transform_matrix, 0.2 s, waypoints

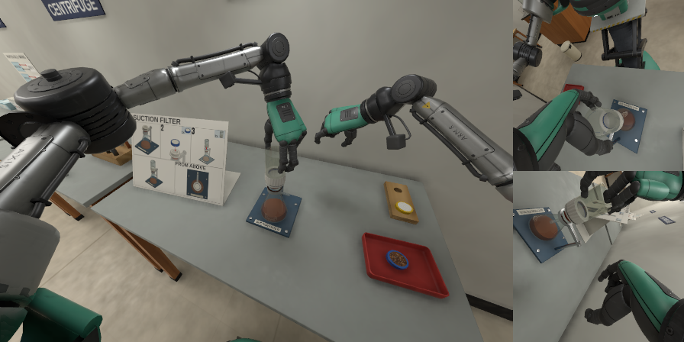R 656 -53 220, 50 1 -87, -2 100 0, 40, tips 15 9 124, 15 84 125, 6 44 74, -10 40 66, -21 39 60. L 512 92 244, 20 16 -97, 71 65 25, 69, tips 15 -5 124, 24 -89 126, 7 -89 126, -10 -40 61, -22 -39 55. Base. Camera 152 26 502, 73 24 -64, 28 -96 -4
right matrix: -0.865 -0.018 0.501 0.656 -0.013 1.000 0.013 -0.053 -0.501 0.005 -0.865 0.220; gripper: 0.040; thumb: 0.015 0.009 0.124; index: 0.015 0.084 0.125; middle: 0.006 0.044 0.074; ring: -0.010 0.040 0.066; little: -0.021 0.039 0.060
left matrix: -0.672 0.714 0.195 0.512 0.741 0.652 0.162 0.092 -0.011 0.254 -0.967 0.244; gripper: 0.069; thumb: 0.015 -0.005 0.124; index: 0.024 -0.089 0.126; middle: 0.007 -0.089 0.126; ring: -0.010 -0.040 0.061; little: -0.022 -0.039 0.055
base: 0.000 0.000 0.000

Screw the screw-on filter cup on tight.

right matrix: -0.865 -0.018 0.501 0.656 -0.013 1.000 0.013 -0.053 -0.501 0.004 -0.865 0.220; index: 0.015 0.085 0.125
left matrix: -0.944 0.318 0.091 0.512 0.330 0.917 0.224 0.092 -0.012 0.242 -0.970 0.245; gripper: 0.068; index: 0.023 -0.088 0.126; middle: 0.007 -0.088 0.126; ring: -0.010 -0.040 0.062; little: -0.022 -0.039 0.057
